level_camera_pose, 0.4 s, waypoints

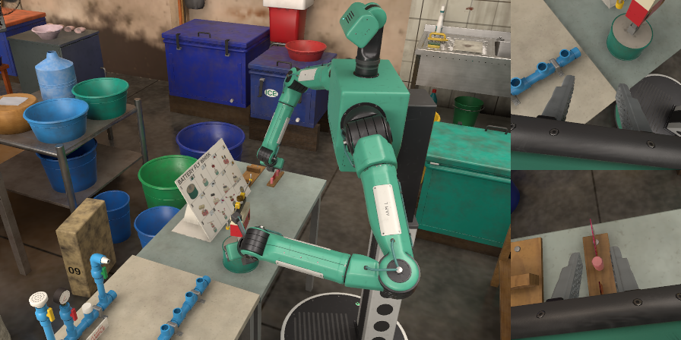R 115 1219 2081, 28 71 64, 92 -1 -40, 34. L -52 972 1141, -27 70 66, 93 1 38, 50. Base. Camera 1277, 0 51 86, 100 0 0
R529805770528571564592499460034 L487743535473570566593501538050 B500500500

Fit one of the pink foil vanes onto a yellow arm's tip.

R529810771528571564592499460034
